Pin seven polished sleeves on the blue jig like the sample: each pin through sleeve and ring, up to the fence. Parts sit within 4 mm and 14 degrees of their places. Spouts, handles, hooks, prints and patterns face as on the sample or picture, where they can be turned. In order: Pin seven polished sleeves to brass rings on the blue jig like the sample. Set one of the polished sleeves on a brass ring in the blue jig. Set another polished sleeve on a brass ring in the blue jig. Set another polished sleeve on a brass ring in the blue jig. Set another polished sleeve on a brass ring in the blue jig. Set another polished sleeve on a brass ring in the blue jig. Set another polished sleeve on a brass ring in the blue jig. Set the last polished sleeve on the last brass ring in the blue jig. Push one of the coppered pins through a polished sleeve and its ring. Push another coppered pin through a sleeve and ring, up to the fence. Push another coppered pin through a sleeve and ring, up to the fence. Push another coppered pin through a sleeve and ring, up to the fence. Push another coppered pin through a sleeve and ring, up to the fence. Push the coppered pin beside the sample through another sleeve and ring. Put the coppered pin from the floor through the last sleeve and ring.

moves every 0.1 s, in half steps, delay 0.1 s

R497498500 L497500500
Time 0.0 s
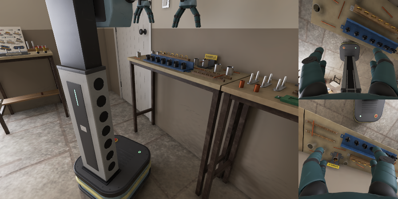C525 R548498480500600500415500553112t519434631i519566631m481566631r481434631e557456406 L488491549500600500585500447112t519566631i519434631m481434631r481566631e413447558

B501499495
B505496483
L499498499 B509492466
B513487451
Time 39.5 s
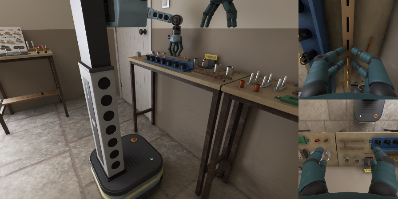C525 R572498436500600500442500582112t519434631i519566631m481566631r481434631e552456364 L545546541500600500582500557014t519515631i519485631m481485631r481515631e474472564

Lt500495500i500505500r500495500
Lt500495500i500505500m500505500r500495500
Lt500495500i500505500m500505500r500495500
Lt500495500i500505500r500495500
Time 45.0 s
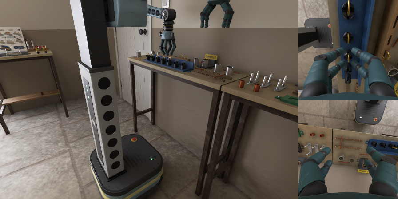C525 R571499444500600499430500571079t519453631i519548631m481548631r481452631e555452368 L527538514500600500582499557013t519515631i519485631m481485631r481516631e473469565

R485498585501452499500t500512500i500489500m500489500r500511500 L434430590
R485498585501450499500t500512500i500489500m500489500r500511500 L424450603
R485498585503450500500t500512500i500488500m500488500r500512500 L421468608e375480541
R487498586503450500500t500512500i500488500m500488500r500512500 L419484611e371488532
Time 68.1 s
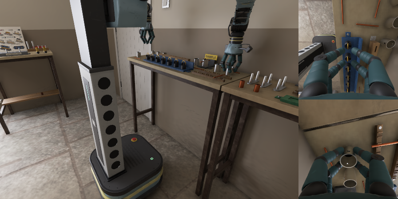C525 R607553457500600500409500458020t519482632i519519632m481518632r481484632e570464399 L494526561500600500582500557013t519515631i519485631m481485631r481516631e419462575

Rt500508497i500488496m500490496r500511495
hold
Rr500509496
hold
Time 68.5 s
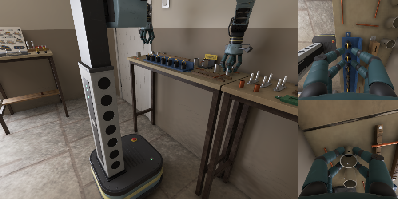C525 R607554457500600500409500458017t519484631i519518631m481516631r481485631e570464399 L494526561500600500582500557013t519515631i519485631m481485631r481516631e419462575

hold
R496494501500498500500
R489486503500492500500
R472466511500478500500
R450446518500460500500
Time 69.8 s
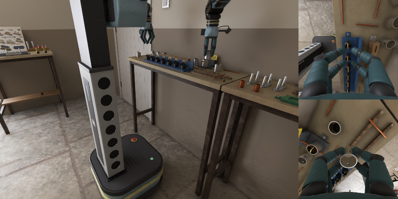C525 R577534470501600500480500402017t519484631i519517631m481516630r481486631e569454397 L494526561500600500582500557013t519515631i519485631m481485631r481516631e419462575

R391498543501406501500
R394498543501406501500e505492559
R401502539501414501500
R415504533501424501500
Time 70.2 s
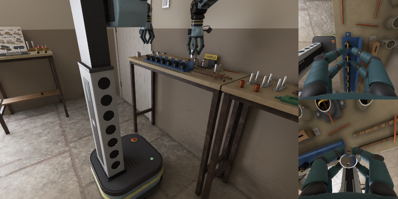C525 R561533476501600500527500404017t519484631i519517631m481516630r481486631e570453404 L494526561500600500582500557013t519515631i519485631m481485631r481516631e419462575

R438512522501446501500
R462516512501466501500
R482514504
hold
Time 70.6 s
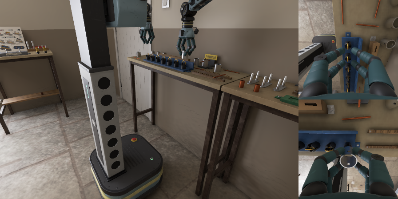C525 R549536481500600500560500420017t519484631i519517631m481516630r481486631e571453412 L494526561500600500582500557013t519515631i519485631m481485631r481516631e419462575

hold
hold
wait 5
R500510497
R500522497
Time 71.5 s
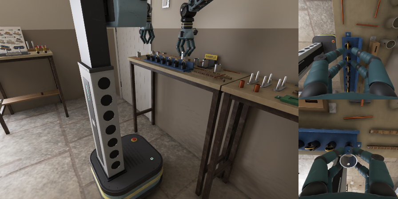C525 R549536481500600501561501421017t519484631i519517631m481516630r481486631e571454413 L494526561500600500582500557013t519515631i519485631m481485631r481516631e419462575

R500534497
R500538497
R500540497
R499540496
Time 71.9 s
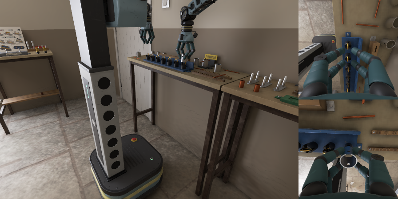C525 R549541481500600501561501421017t519484631i519517631m481516630r481486631e571456414 L494526561500600500582500557013t519515631i519485631m481485631r481516631e419462575

R497538497
R497534497
R499528499
R500522497
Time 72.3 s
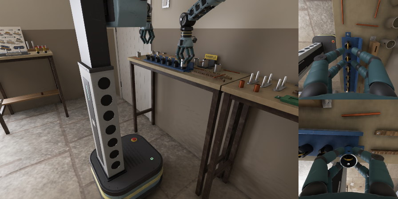C525 R549547481500600501561501421017t519484631i519517631m481516630r481486631e571459415 L494526561500600500582500557013t519515631i519485631m481485631r481516631e419462575

R500514497r500512496
R499508499t500507498i500489496m500491497r500509497
R499504499t500502499i500496499m500497499r500503499
Rt500499500i500501500m500501500r500499500
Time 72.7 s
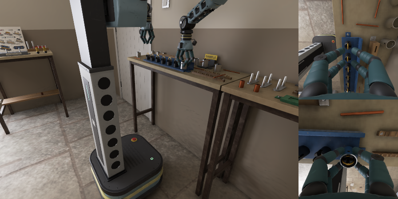C525 R549551481500600501561501421017t519484631i519517631m481516630r481485631e571461416 L494526561500600500582500557013t519515631i519485631m481485631r481516631e419462575

Rt500497500i500503500m500503500r500497500
Rt500495500i500505500m500505500r500495500
Rt500492500i500507500m500508500r500491500
Ri500507500
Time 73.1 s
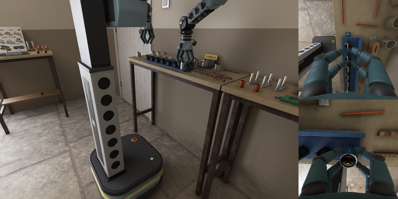C525 R549551481500600501561501421023t519481631i519520631m481519631r481482631e571461416 L494526561500600500582500557013t519515631i519485631m481485631r481516631e419462575

Rt500497500i500503500m500504500r500495500
hold
Ri500499500
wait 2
R499494499
R500488497
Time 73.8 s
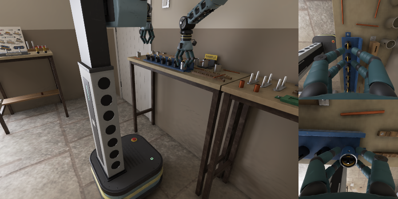C525 R549551481500600501561501421033t519475631i519525631m481525631r481475631e571461416 L494526561500600500582500557013t519515631i519485631m481485631r481516631e419462575

R500470497
R501452496e499468493
R510434493500504500500e499462482
R523426489500510500500
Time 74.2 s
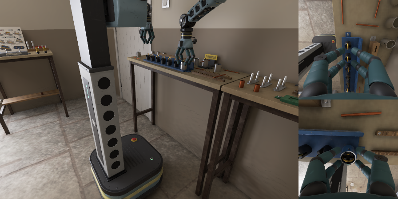C525 R549548481500600501561501421033t519475631i519525631m481525631r481475631e571459415 L494526561500600500582500557013t519515631i519485631m481485631r481516631e419462575

R548432481499520501500
R574446475499530501500
R598466474500538500500
R612482474499542499500
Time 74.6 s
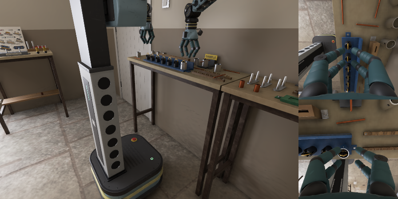C525 R556536479500600501553501415033t519475631i519525631m481525631r481475631e571454408 L494526561500600500582500557013t519515631i519485631m481485631r481516631e419462575

R625494478499544499500
R632500480499544499500
R634510486499542499500
R630522490499540499500
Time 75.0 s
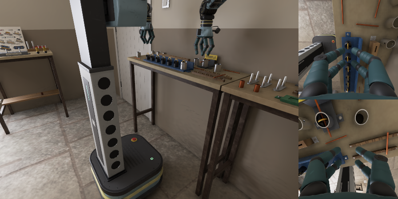C525 R573534476499600500534500406033t519475631i519525631m481525631r481475631e570454403 L494526561500600500582500557013t519515631i519485631m481485631r481516631e419462575

R608540495500532497500
R579552498500524497500
R547546499
R521534499
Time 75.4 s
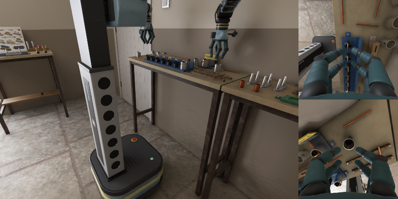C525 R593538474499600500513500401033t519475631i519525631m481525631r481475631e571458406 L494526561500600500582500557013t519515631i519485631m481485631r481516631e419462575

R507518499
hold
hold
hold
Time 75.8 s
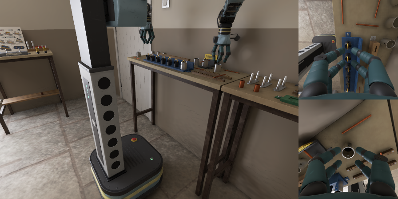C525 R598544474500600500509500400033t519475631i519525631m481525631r481475631e571460408 L494526561500600500582500557013t519515631i519485631m481485631r481516631e419462575

hold
hold
R497500500
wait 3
R497510497
R496520499e501504510
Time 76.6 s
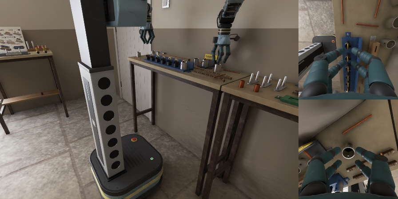C525 R598544474500600500509500400033t519475631i519525631m481525631r481475631e571461408 L494526561500600500582500557013t519515631i519485631m481485631r481516631e419462575

R496530499
R496532499
R497532497 L499500499
R499528499
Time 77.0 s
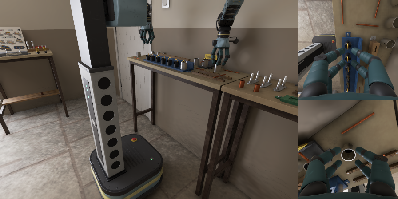C525 R597547474500600500509500400033t519475631i519525631m481525631r481475631e571462409 L494526561500600500582500557013t519515631i519485631m481485631r481516631e419462575

R499520499
R499512499
hold
hold
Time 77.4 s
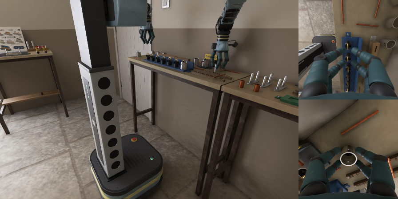C525 R597552474500600500509500400033t519475631i519525631m481525631r481475631e571464410 L494526561500600500582500557013t519515631i519485631m481485631r481516631e419462575

hold
Rt500505500i500495500m500496500r500505500
hold
Rt500505500i500495500m500496500r500505500
Rt500505500i500495500m500496500r500505500
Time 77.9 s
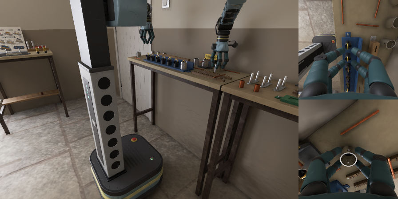C525 R597552474500600500509500400027t519479631i519522631m481523631r481478631e571464410 L494526561500600500582500557013t519515631i519485631m481485631r481516631e419462575

Rt500505500i500495500m500496500r500505500
Rt500505500i500495500m500496500r500505500
Rt500499500i500501500m500496500r500501500
Rt500502499i500496498m500497499r500504498
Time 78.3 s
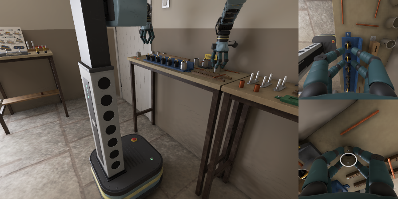C525 R597552474500600500509500400019t519483631i519518631m481519631r481482631e571464410 L494526561500600500582500557013t519515631i519485631m481485631r481516631e419462575

Rt499506497i500490496m500492497r500510496
Rt499508497i500488496m500491497r500511496
Ri500490497m500491497
hold
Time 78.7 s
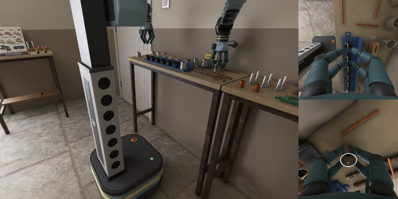C525 R597552474500600500509500400016t519484630i519517630m481518631r481484631e571464410 L494526561500600500582500557013t519515631i519485631m481485631r481516631e419462575

hold
R496494499t500505499
R490488501500498500500
R472472508500492500500
R448452518500486500500
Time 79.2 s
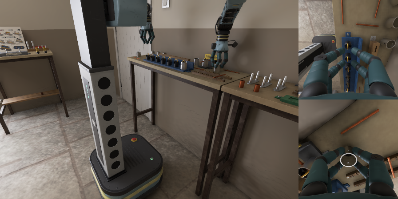C525 R597552475500600500510500400015t519485631i519517631m481518631r481484631e571463410 L494526561500600500582500557013t519515631i519485631m481485631r481516631e419462575

R418432528500478500500
R394420535500470500500t500506497i500489496m500489496r500511496
R379420540501466501500t500507497i500488495m500488495r500512495
R372428541501464501500t500508497i500486495m500486495r500514495e497462523
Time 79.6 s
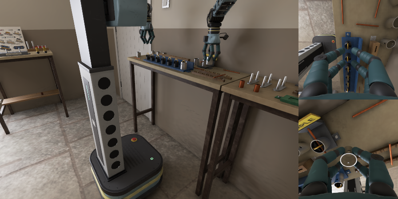C525 R583541479501600500523500403014t519485630i519516631m481517630r481484631e571458409 L494526561500600500582500557013t519515631i519485631m481485631r481516631e419462575

R371448543499462501500e497468537
R371468543499462501500m500487495e495476552
R371484543499462501500
R372494541499464501500
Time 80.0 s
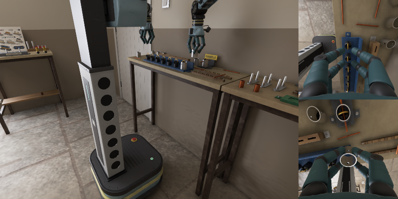C525 R565533486501600500541500409013t520486630i519515630m481517630r481484631e571453414 L494526561500600500582500557013t519515631i519485631m481485631r481516631e419462575

R382500537500468503500
R399506532500472503500
R431512521501480501500
R457516511501488501500
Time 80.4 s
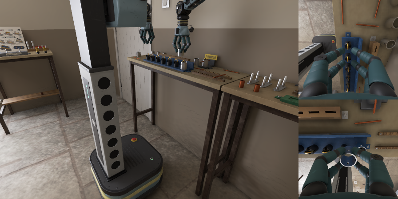C525 R546533493501600499557499418013t520486630i519515630m481517630r481484631e569452425 L494526561500600500582500557013t519515631i519485631m481485631r481516631e419462575

R479512504
hold
hold
hold
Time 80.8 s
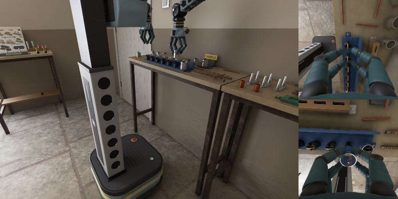C525 R540535495500600500562500421013t520486630i519515630m481517630r481484631e568453429 L494526561500600500582500557013t519515631i519485631m481485631r481516631e419462575

R500510497
R499522496
R499534496
R500538497
R500540497
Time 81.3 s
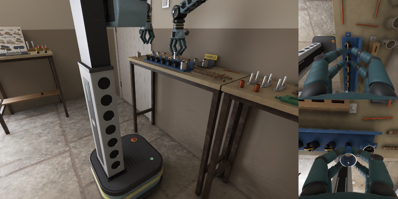C525 R540538495500600500562500421013t520486630i519515630m481517630r481484631e569455429 L494526561500600500582500557013t519515631i519485631m481485631r481516631e419462575

R500540497
R500538497
R500534497
R500528497
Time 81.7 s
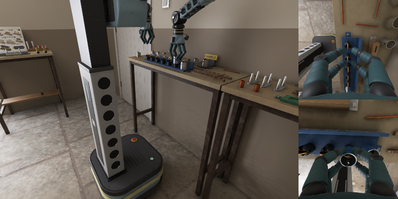C525 R540544495500600500562500421013t520486630i519515630m481517630r481484631e568459431 L494526561500600500582500557013t519515631i519485631m481485631r481516631e419462575

R499522499
R497514497
R497510497t499505499i500491497m500490497r500511496
Rt500502500i500497499m500497499r500504499
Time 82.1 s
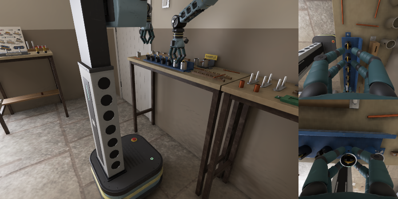C525 R540549495500600500561500421013t520486630i519515630m481517630r481484631e568461432 L494526561500600500582500557013t519515631i519485631m481485631r481516631e419462575

Rt500499500i500501500m500501500r500499500
R500498497t500497500i500503500m500503500r500497500
R500498497t500495500i500505500m500505500r500495500
Rt499491500i500507500m500508500r500493500e499496504
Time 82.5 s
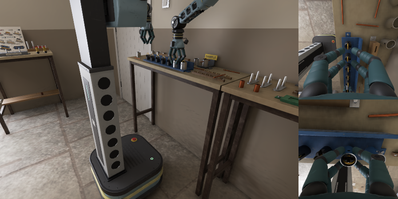C525 R540550495500600500562500421017t520484630i519518631m481519631r481482631e568461432 L494526561500600500582500557013t519515631i519485631m481485631r481516631e419462575

Rt499492500i500507500r500493500
Rt499495500i500504500m500503500r500496500
Rr500499500
hold
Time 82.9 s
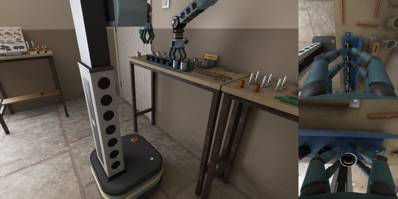C525 R540550495500600500562500421033t519475631i519525631m481525631r481475631e568461432 L494526561500600500582500557013t519515631i519485631m481485631r481516631e419462575

hold
hold
hold
R501498496
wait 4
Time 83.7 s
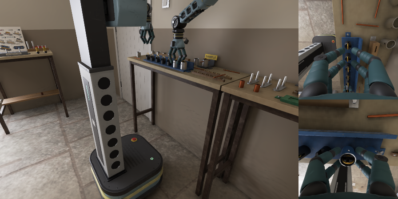C525 R540550494500600500562500421033t519475631i519525631m481525631r481475631e568461432 L494526561500600500582500557013t519515631i519485631m481485631r481516631e419462575

R499492499
R499482499
R500462497
R503444500501500499500
R514438506504502493500
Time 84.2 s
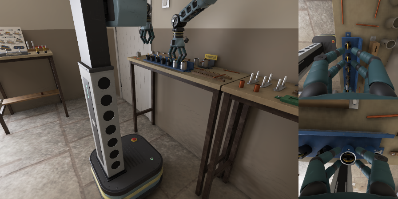C525 R540547494500600500562500421033t519475631i519525631m481525631r481475631e568459431 L494526561500600500582500557013t519515631i519485631m481485631r481516631e419462575

R527444516509506489500
R551464529514512480500
R570482543519516473500
R591492556521518468500e493488518
